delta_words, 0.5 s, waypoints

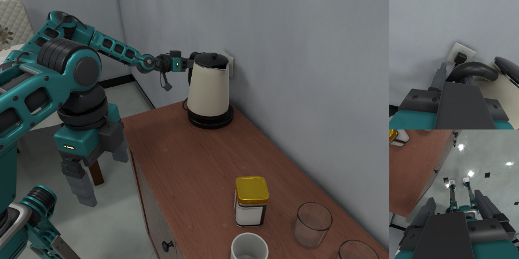R -166 388 361, 0 100 0, -33 0 -94, 94. L -2 543 1085, 90 20 39, 44 -27 -86, 36. Camera 716, -2 63 78, 100 3 0

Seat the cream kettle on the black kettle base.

R left 1 near 1 L right 6 down 12 away 4 tipnear 1 tipright 1 close 36
